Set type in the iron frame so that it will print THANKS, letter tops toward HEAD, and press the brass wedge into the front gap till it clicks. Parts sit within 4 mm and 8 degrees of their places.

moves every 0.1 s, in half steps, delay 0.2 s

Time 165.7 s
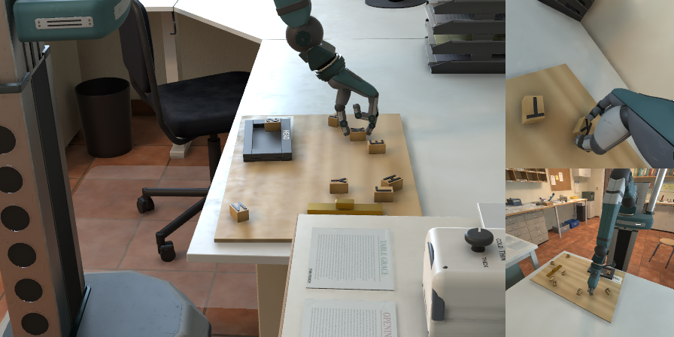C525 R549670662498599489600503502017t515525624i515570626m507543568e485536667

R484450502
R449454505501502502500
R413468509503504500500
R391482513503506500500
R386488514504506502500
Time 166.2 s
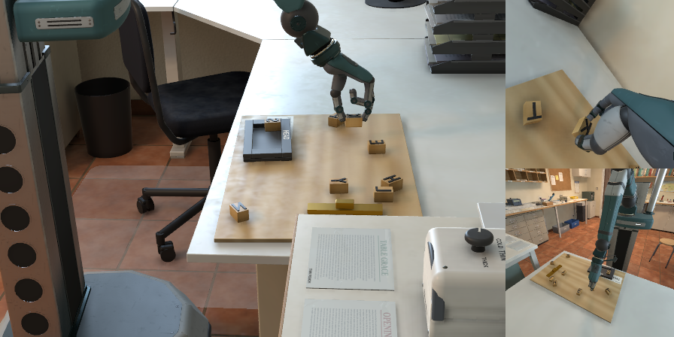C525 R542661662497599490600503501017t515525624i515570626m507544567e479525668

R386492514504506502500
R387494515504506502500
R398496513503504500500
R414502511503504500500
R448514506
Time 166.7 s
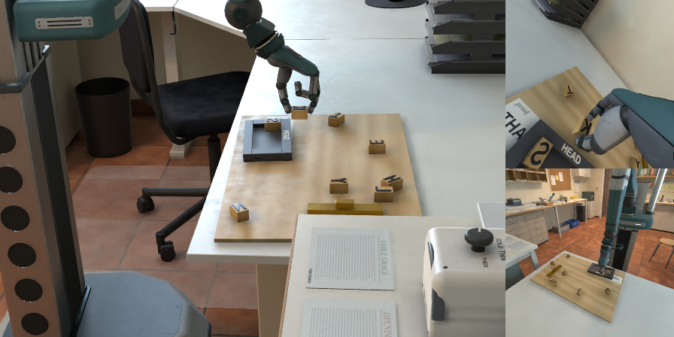C525 R513658666497600493600503496017t515525624i515570626m507544567e474517668

R480522503
R496516501
R500506500
hold
hold
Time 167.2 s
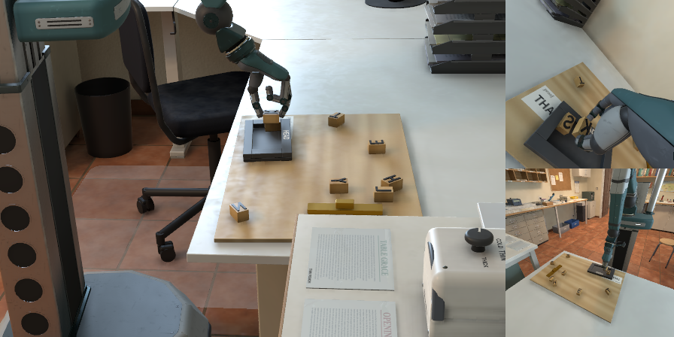C525 R504661667497600494600503495017t515525624i515569626m507544566e476519668

hold
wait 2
R502510499t501506499
R502520499
R502528499
R500526500
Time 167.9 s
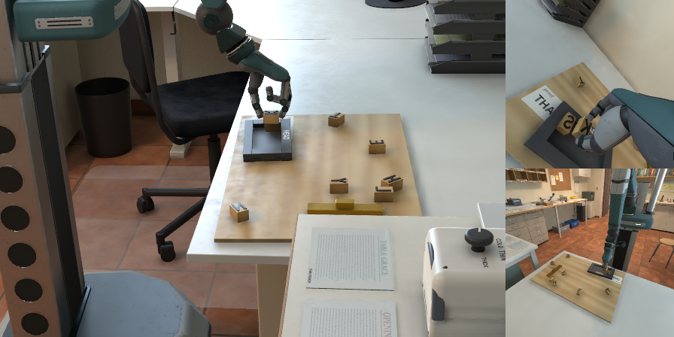C525 R504662667497600494600503495017t515525624i515569626m507544566e477521668

R498522501
R500514503
R502508506500498500500
R503504508
R503504508500498500500
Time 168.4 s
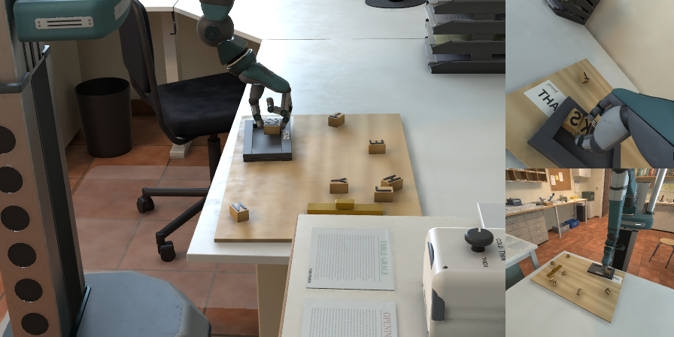C525 R504668668497600494600503495017t515524624i515569626m507544566e480526668

R502504506
R501504504
hold
hold
Rt501503500i500497500
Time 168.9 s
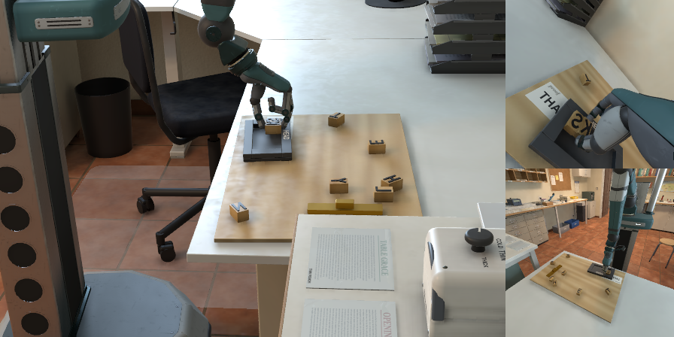C525 R505668669498600494600502496017t514524624i515569625m507544566e480526669

Rt501500500i501500500
Rt500498500i500502500
Rt500496500i500505500
Rt500495500i500507500m500500502
Rt501496499i500508500m500499505
Rt501498500i500508501m500500506
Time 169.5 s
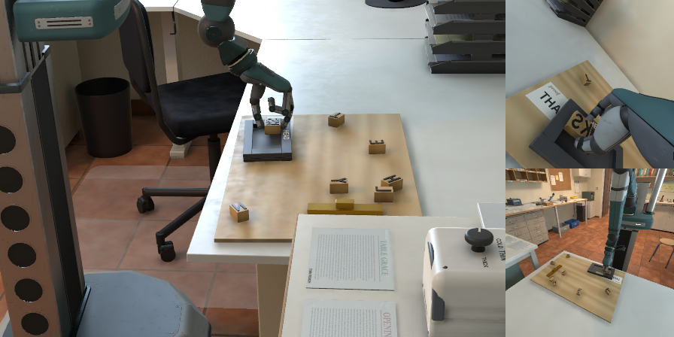C525 R505668669498600495600502496024t514519625i515572625m507544568e480526669

Rt501500500
Rm499500503
Ri500505500
hold
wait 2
R500496500
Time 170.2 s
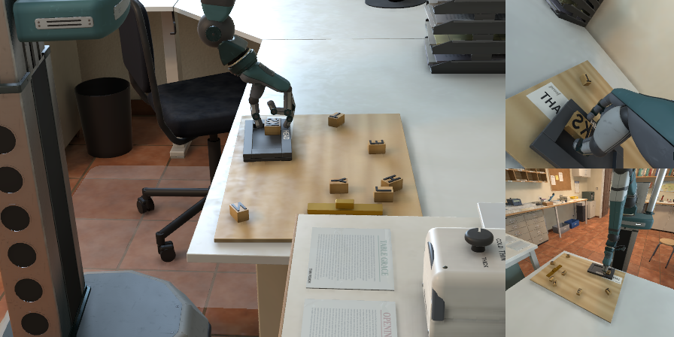C525 R505668669498600495600502496027t515518625i515576625m506543574e480526669

R500488497
R497472482501506502500i500499500
R493460463502514503500t500498500
R486468426506528505500
R479484394509542506500i500499500
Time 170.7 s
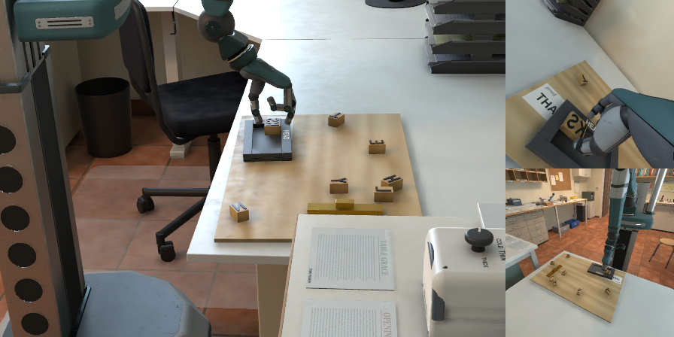C525 R504663666496600496600503492028t515518625i515578625m506543574e477521667

R475496374509550506500
R475498370508550504500
R473498368508548504500
R473496368508548504500
R472496367510548503500
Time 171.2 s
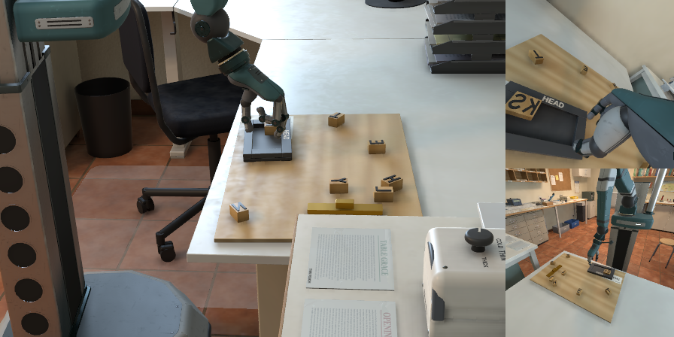C525 R499661637492600506588510454029t515516624i515577625m506543574e468518647

R471498365510546503500
R469498366510544503500
R471498368508542501500
R469498366508542501500
R470498371508540501500
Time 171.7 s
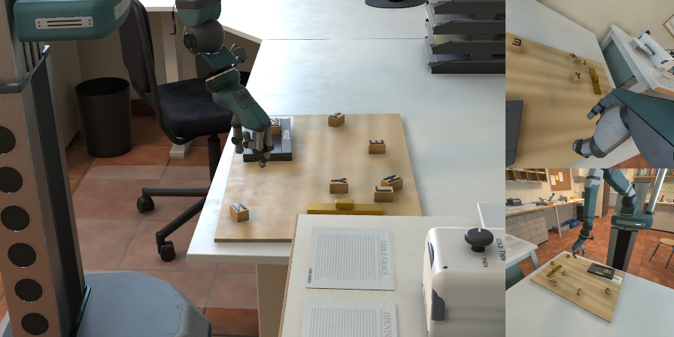C525 R492660606495598518563517424029t515516624i515577625m506543574e457518630

R471500382508534501500
R476506403506526501500
R485516439503516500500
R491524474
R498518494
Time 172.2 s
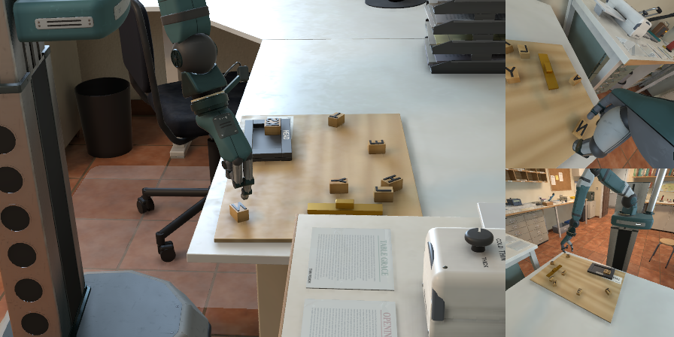C525 R487661580500597526541524412029t515516624i515577625m506543574e450523619

R499506498
hold
hold
hold
R501512502
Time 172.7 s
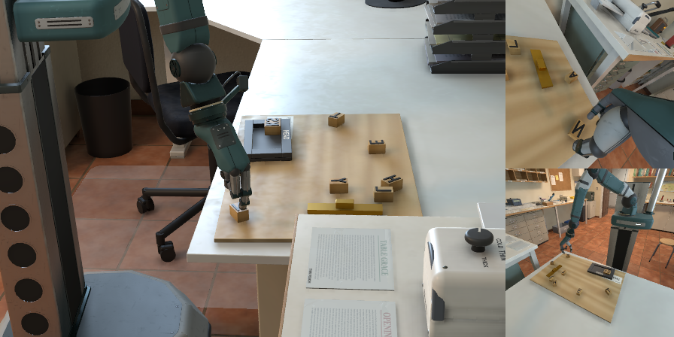C525 R487663579501597526540523411029t515516624i515577625m506543574e450525618

R503524500500498500500
R504532502
R504532502
R501524502
R501514502
hold
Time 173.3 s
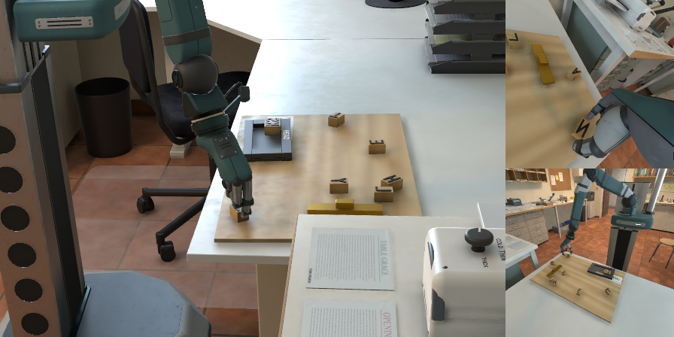C525 R488670580500597526541523412029t515516624i515577625m506543574e453531616

R500502500
Rt500505500i500495500
hold
Rt500505500i500495500
Rt500505500i500495500
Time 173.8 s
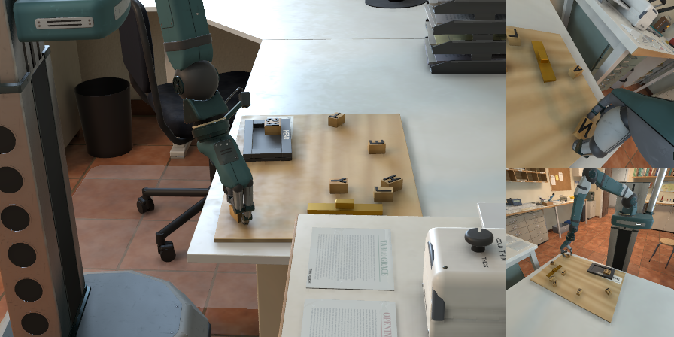C525 R488671580500597526541523412026t515519625i515575625m506543574e453532616

Rt500504500i500495500
Rt500505500i500495500
Rt500503499i500497499
Rt500505499i500495499m500500497
hold
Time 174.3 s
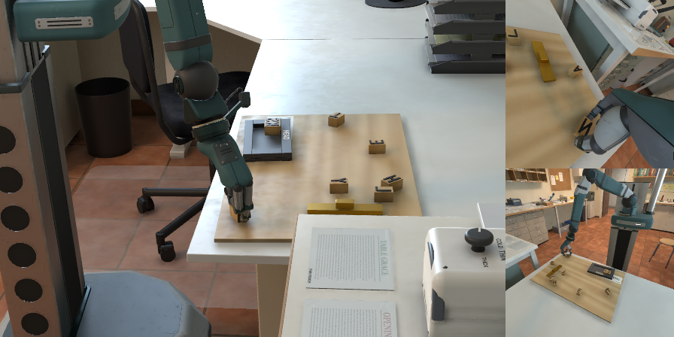C525 R488671580500597526541523412019t515523625i515570626m506543574e453531616

Rt501506499i501494499m500500497
Rm500500497
Rm501500497
hold
Rt500506499i500494499m500501498
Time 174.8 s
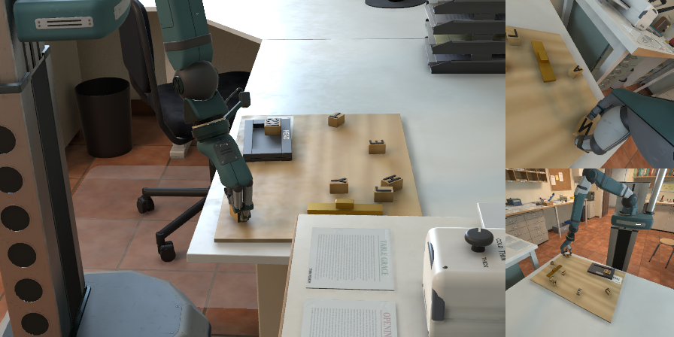C525 R488671580500597526541523412018t515524624i516570625m506543569e453532616

R500492500
R501484502500498500500
R505466511498490501500
R511456522496480505500
R523468542495462511500
R532490561495446516500
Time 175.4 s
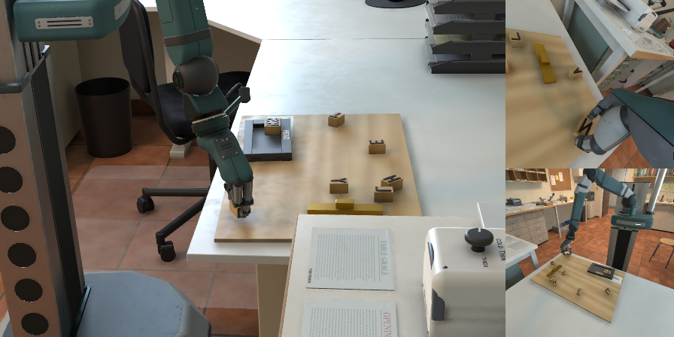C525 R488666581498597524545523413019t515524624i515570625m506544567e452526619

R538504569493438518500
R536512566492442516500
R524520547495460511500
R513528525499480506500
R506526508
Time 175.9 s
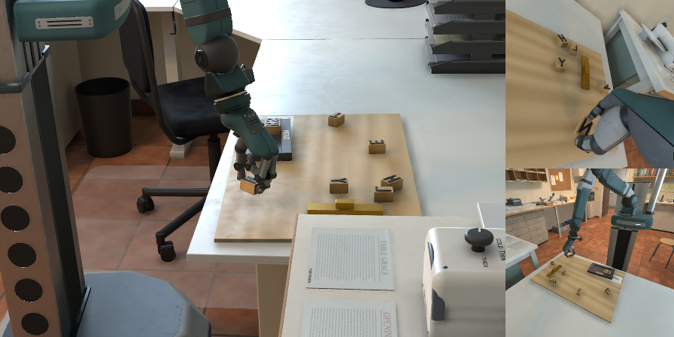C525 R495665595476596512576526441019t515524624i515570625m506544567e460525626

R502520503
R501512502
R501508502t500504499i501495499
R500504500t500501500i500498500
Rt500499500i500501500
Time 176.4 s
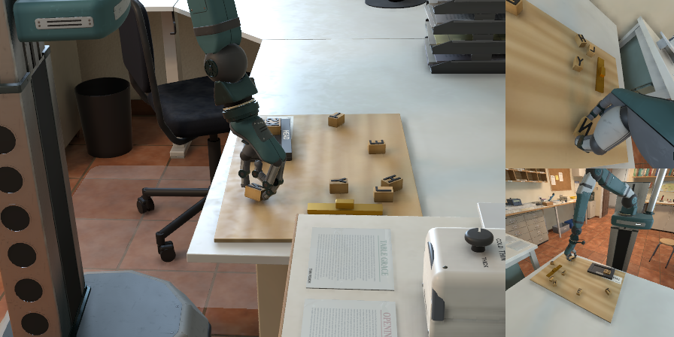C525 R496670597474596511578527444019t515524624i515570625m506544567e462529625

Rt500497500i500504500
Rt500495500i500506500
Rm500499503
Rm500499505
Rm500500505
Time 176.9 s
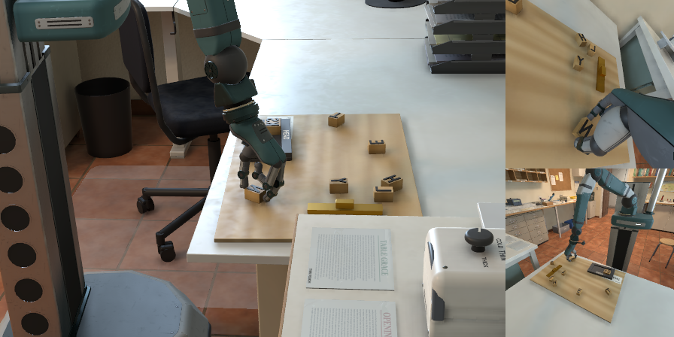C525 R496670597474596511578527444026t515519625i515575626m506544568e462529625

Rm500500504
hold
hold
R500494500m500500501
R500486500499500498500
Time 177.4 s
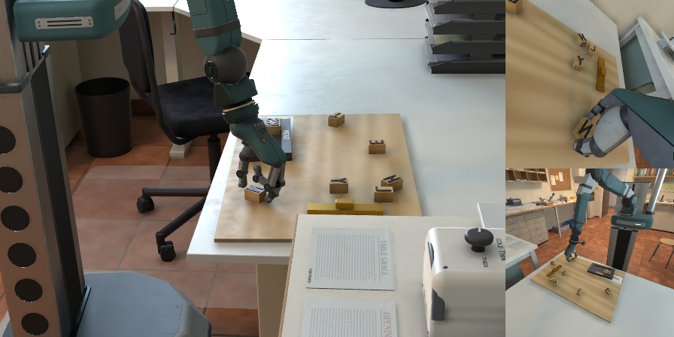C525 R496670597474596511578527444027t515518625i515576626m506543574e462529625

R498472501495498496500
R498462504491496491500
R498464507480494483500
R496474508472490476500
R496490508476492480500
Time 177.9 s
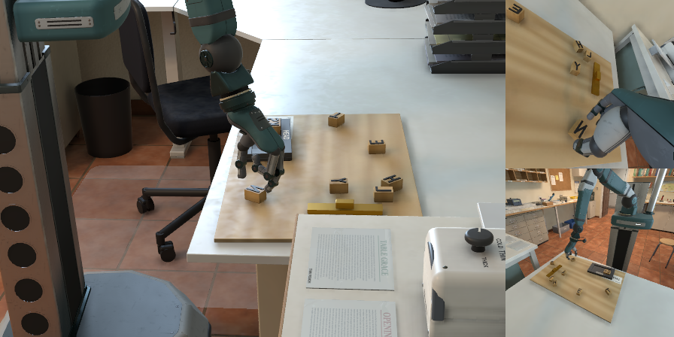C525 R496664597481598503581518444027t515518625i515576626m506543574e460523628

R498498504486496488500
hold
R500502500
hold
hold
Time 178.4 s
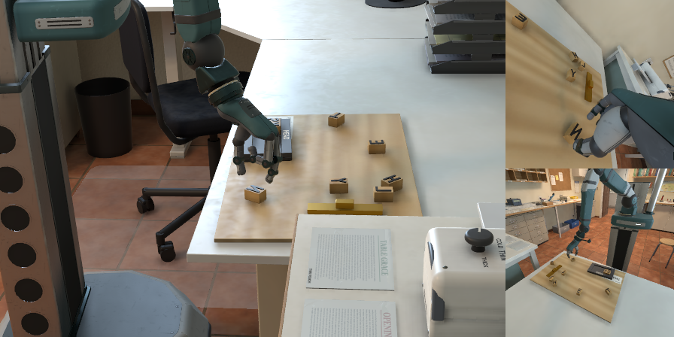C525 R496662598491599491584503446027t515518625i515576626m506543574e460523628

hold
R497506500505508496500
R496514498508516494500
R496524498508514494500
R499528498505508496500
R499526498502504499500
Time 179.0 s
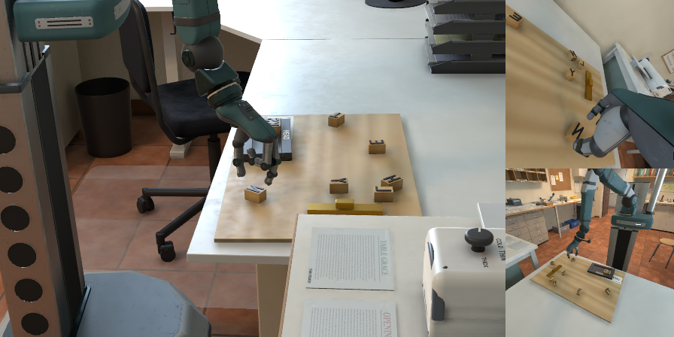C525 R495664598493600495580503441027t515518625i515576626m506543574e460525627

R499520498
R499514498
R500510500
hold
hold
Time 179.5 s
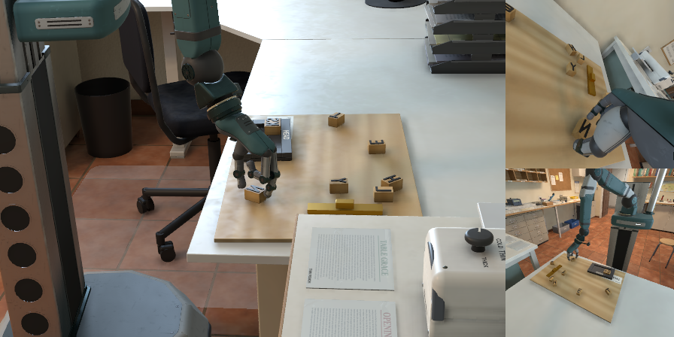C525 R495670597493600496579503439027t515518625i515576626m506543574e462530625

Rt500505500i500494500
hold
Rt500505500i500494500
Rt500505500i500494500
Rt500505500i500494500
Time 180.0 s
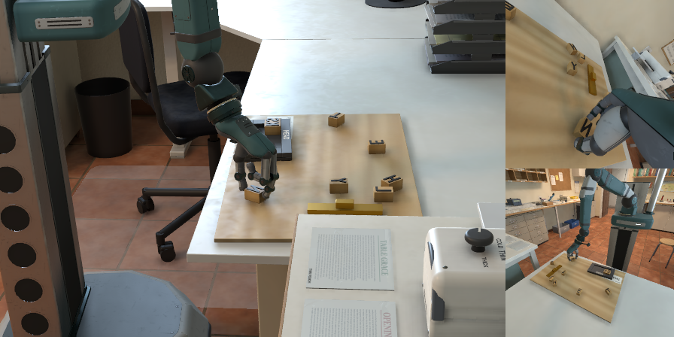C525 R495670597494600496579503439020t515522625i515571626m506543574e462530625

Rt500501499i500498499
Rt501505499i501494499m500500498
Rm500500497
Ri501494499m500500497
Rt500506499m500500497
Rm500500497
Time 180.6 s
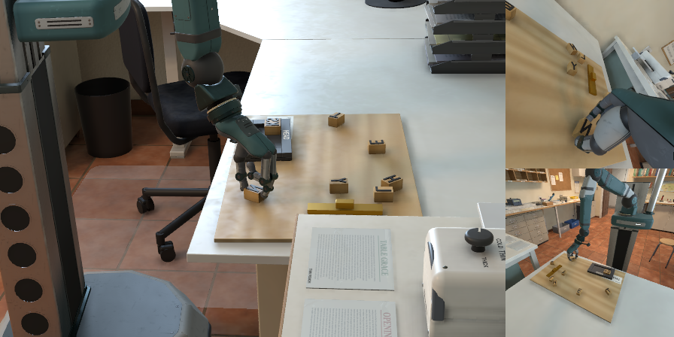C525 R495670597494600496579503439018t515523624i515569626m506543572e462530625

Rm500500497
hold
R500498500m500501498
R500492500
R498482501
R500462510500498500500
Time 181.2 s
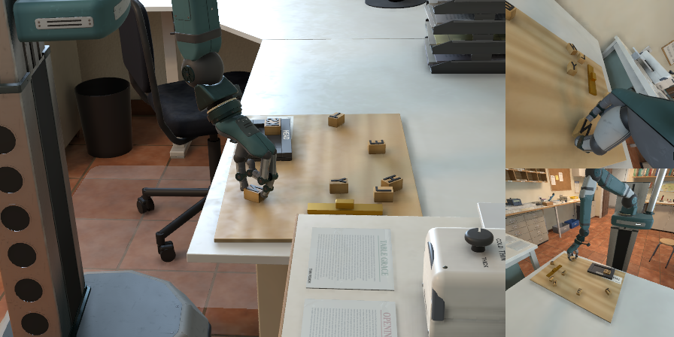C525 R495670597494600496579503439018t515523624i516568626m506544567e462529625

R503446525500494500500
R510452565498486501500
R515474603498476501500
R519488625498470501500
R519492632500466503500
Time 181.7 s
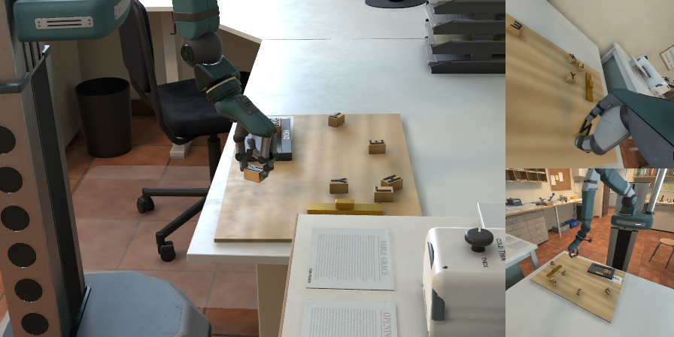C525 R497660609494600495585503447018t515523624i516568626m506545567e461520634

R518494633500464503500
R521494633500464500500
R522494635500462500500
R521494633500462500500
R518498623500464500500
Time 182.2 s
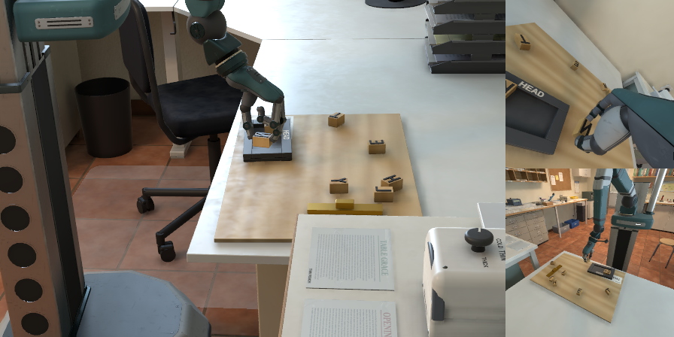C525 R501658638494599492596503472018t515523624i516568626m506545567e469516652

R514504604500470500500
R509516567500482500500
R506522532
R504518512502498499500
hold
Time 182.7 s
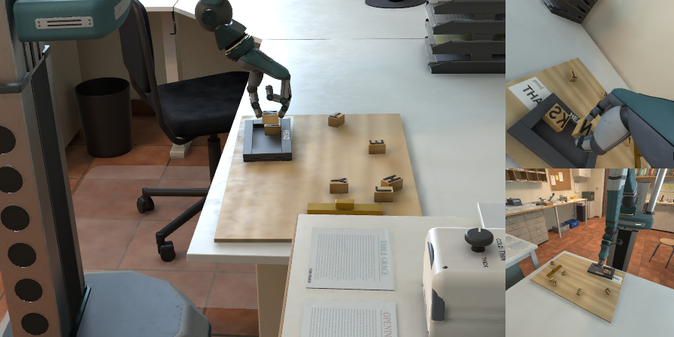C525 R504659662496599489600503497018t515523624i516568626m506545567e475518665

hold
hold
hold
hold
hold
R500510500501500502500
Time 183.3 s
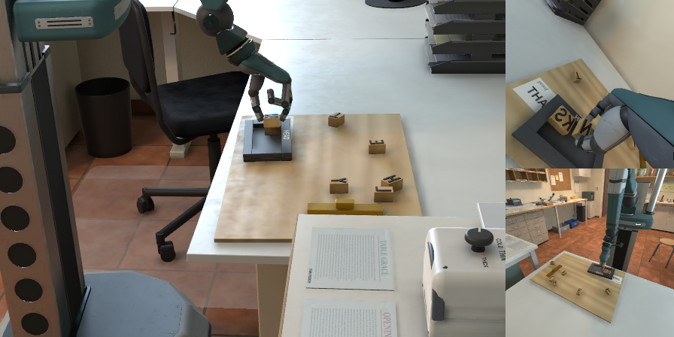C525 R504661663497599490600503497018t515523624i516568626m506545567e475519665

R500520500501502502500
R500526500t502506499i500495499
R500526500
R500522500
R501514502
R502508503
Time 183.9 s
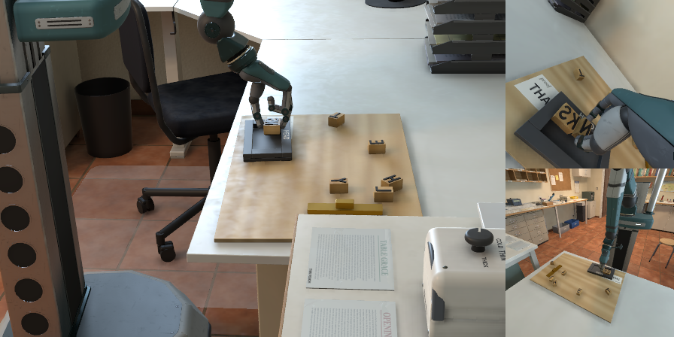C525 R504666663496599491600504496018t516523625i515568626m506545567e479525665

R503504508500498500500
R503504508
R502504506500498500500t500506499
R501504504
hold
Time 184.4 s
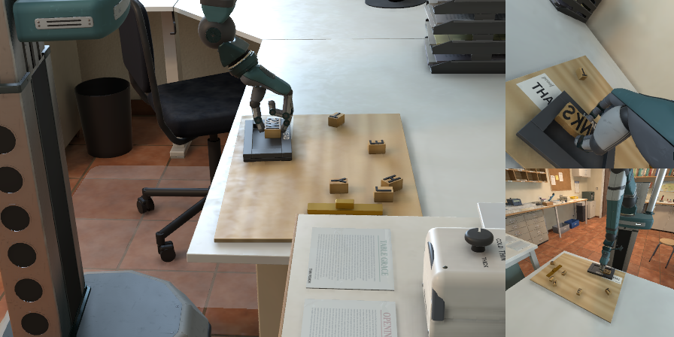C525 R505668664497599491600503497018t515523624i515568625m506545567e480526665

hold
Rt501503500i501498500
Rt501500500i500500501
Rt500498500i500502500
Rt500496500i500505500
Rt500495500i500508500m500500502
Rt501496500i501509500
Rt501499500i501509500m500501503
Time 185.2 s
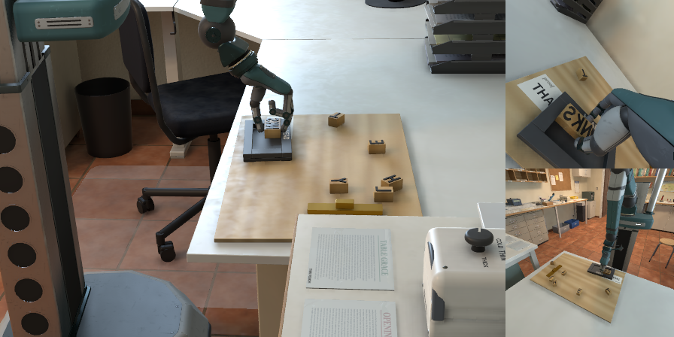C525 R505668664497600491600503497022t514519625i515569625m506544567e480526666

Ri501508500m500499505
Rt500501500m500499505
Ri500505501
Rm500500502
Ri499504501
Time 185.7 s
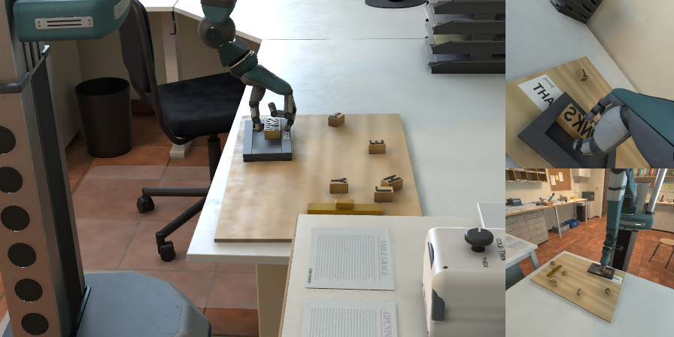C525 R505668664497600491600503498027t515518625i516576625m506544573e480526666

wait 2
R502498499i500503500
R502488496
R503472483501506502500i500499500
R504460465503514500500t500499500
R508470430506528501500
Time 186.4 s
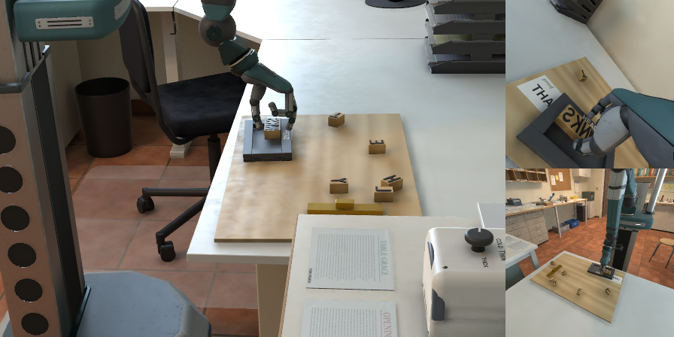C525 R505664662496600491600503495028t515518625i515578625m506544574e478523665

R515486398510540503500
R516496379511546502500
R515496375513548501500
R514496373512546499500
R515498371510544500500
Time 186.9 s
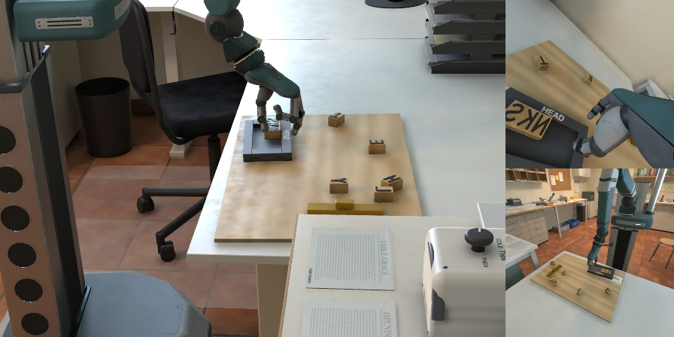C525 R509661640494600501593506464028t515517625i515577626m506544574e471519651

R513498372510542500500
R513498372509540499500
R511496373509538499500
R511498373510538497500
R513496375509536496500
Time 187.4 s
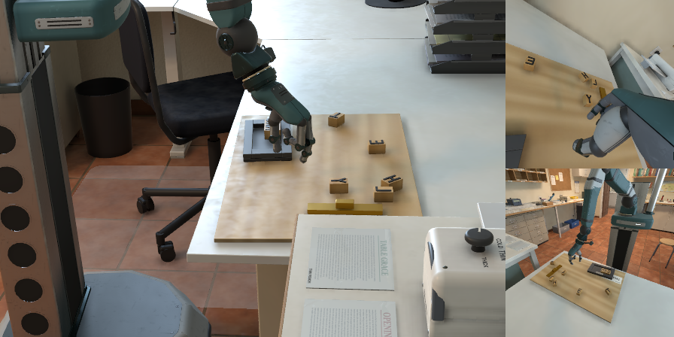C525 R513660608497599513574511433028t515517625i515577626m506544574e465523636

R513496375509534496500
R511496376508534497500
R510500379508532497500
R511502390508528497500
R510508409506522498500
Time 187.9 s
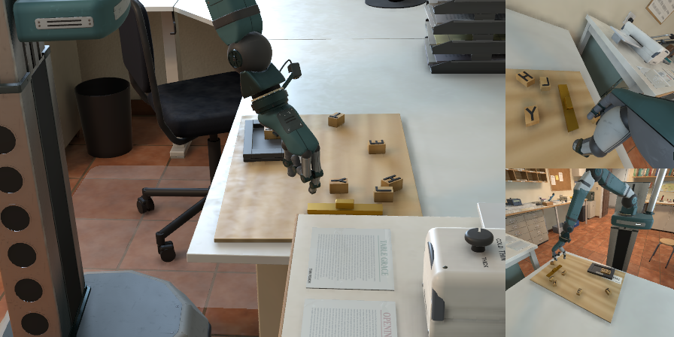C525 R517659577506597522550516415028t515517625i515577626m506544574e461531623

R507516445503514498500
R504522478
R500516497
hold
hold
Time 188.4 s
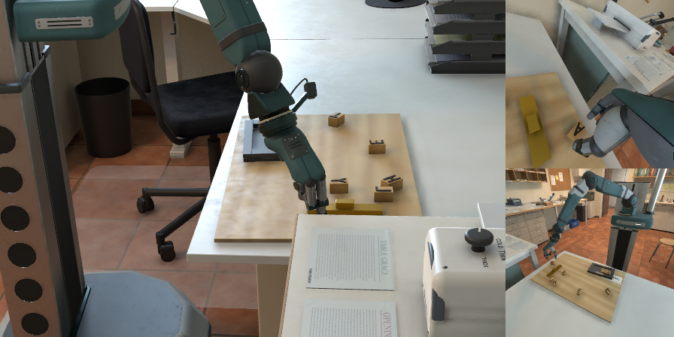C525 R519663565509597525540519410029t515517625i515577626m506544574e461540618

hold
hold
R501512502
R504524502
R505532504
R505530504
